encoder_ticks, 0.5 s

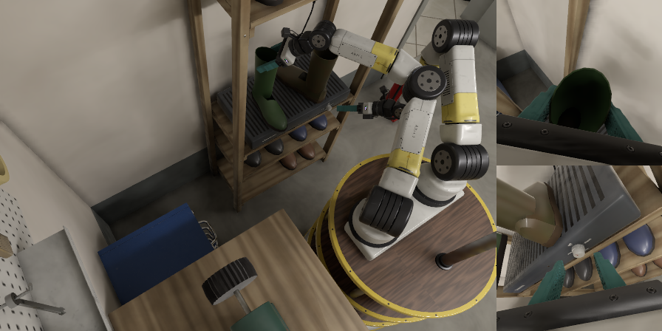R joints 25 54 -5 132 -51 -58 34, 569 -189 71, 71 42 -56, 0 -80 -60, 50. L joints -60 78 -94 89 61 45 13, 771 120 352, 54 45 -71, 63 -77 0, 72. Camera 10 711 1397, 36 -26 -89, -54 -84 3
2333,2664,1995,3545,1466,1386,2431,50,1369,2931,980,3057,2737,2565,2197,72

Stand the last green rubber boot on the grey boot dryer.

2333,2664,1995,3546,1465,1386,2431,50,1503,3008,969,2806,2709,2648,2378,64
